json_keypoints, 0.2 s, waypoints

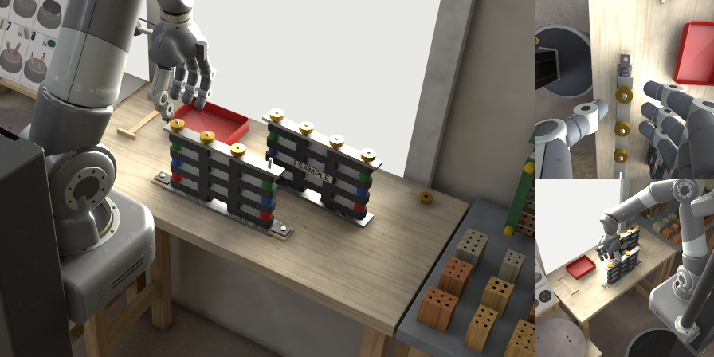R 484 137 1061, 0 0 -100, 100 7 0, 43, tips 0 -35 176, 30 32 178, 0 32 178, -30 32 178. Base. Camera -554 -716 1975, 66 40 -63, 56 -83 6
{"arm": {"points": [484.5, 137.9, 1180.8, 452.7, 135.3, 1060.8, 515.9, 139.6, 1060.7], "thumb": [0.0, -34.6, 175.9], "index": [30.3, 32.3, 178.0], "middle": [0.0, 32.1, 178.1], "ring": [-30.3, 32.0, 177.7]}, "base": [0.0, 0.0, 0.000]}

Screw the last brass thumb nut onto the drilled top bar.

{"arm": {"points": [484.3, 137.9, 1180.8, 452.5, 135.2, 1060.9, 515.8, 139.5, 1060.8], "thumb": [0.0, -34.7, 175.9], "index": [30.3, 32.5, 178.0], "middle": [0.0, 31.7, 178.0], "ring": [-30.3, 33.0, 178.7]}, "base": [-0.1, 0.0, 0.000]}
